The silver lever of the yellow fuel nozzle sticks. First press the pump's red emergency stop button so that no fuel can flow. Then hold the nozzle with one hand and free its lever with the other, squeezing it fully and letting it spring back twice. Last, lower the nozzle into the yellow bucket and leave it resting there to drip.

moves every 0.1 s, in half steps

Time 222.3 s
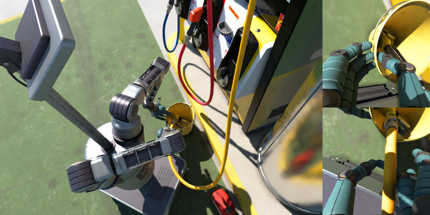C561 R436965434490593534599512495000t500488731i537624733m500509735r463624732e469788352 L433984490536593508590467472002t500514731i537476734m500484734r463490733e448802495

Lt500488495i500506498
Lr500503499
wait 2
R503494499
R507492499
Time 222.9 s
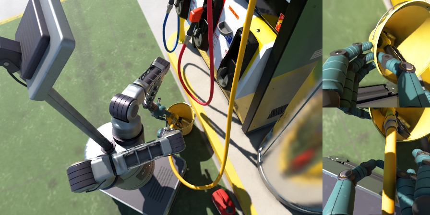C561 R436964434490593535599512495000t500488731i537624733m500509735r463624732e469788352 L433984490536593508590467473001t500513731i537477733m500484734r463492733e448802495

R512488499
R514486498
R517486497
R516488499
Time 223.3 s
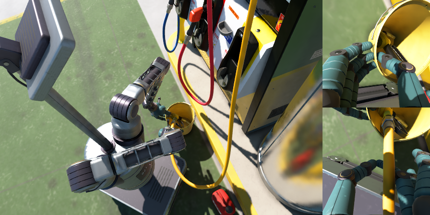C561 R439963434491593534599512494000t500488731i537624733m500509735r463624732e469785353 L433984490536593508591467473002t500514731i537476734m500484734r463492732e448802495

R512488499
R507490499
R504492497
hold
